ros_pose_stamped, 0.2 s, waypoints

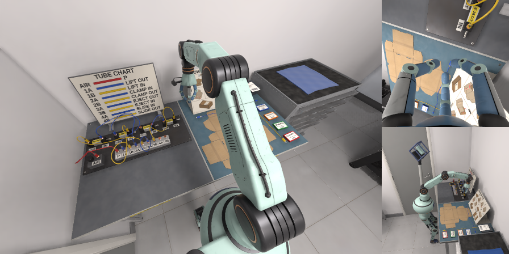R 592 -6 206, -24 7 -97, 94 -24 -25, 27, tips 0 -21 147, 18 11 147, -18 11 147. Base. Head -20 53. Camera 38 185 709, 56 -21 -80, -34 -94 0
pose: {position: {x: 0.5924, y: -0.0058, z: 0.2058}, orientation: {x: -0.784, y: -0.608, z: 0.075, w: 0.101}}
gripper: {position: 0.0265}
thumb: {thumb_x: 0.0000, thumb_y: -0.0214, thumb_z: 0.1466}
index: {index_x: 0.0183, index_y: 0.0106, index_z: 0.1469}
middle: {middle_x: -0.0182, middle_y: 0.0109, middle_z: 0.1470}
base: {forward: 0.0000, left: 0.0000, turn_left: 0.000}
head: {pan: -0.350, tilt: 0.926}

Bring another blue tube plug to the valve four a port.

pose: {position: {x: 0.5881, y: -0.0313, z: 0.1977}, orientation: {x: -0.843, y: -0.508, z: 0.090, w: 0.153}}
gripper: {position: 0.0264}
thumb: {thumb_x: 0.0000, thumb_y: -0.0219, thumb_z: 0.1459}
index: {index_x: 0.0183, index_y: 0.0105, index_z: 0.1469}
middle: {middle_x: -0.0181, middle_y: 0.0109, middle_z: 0.1470}
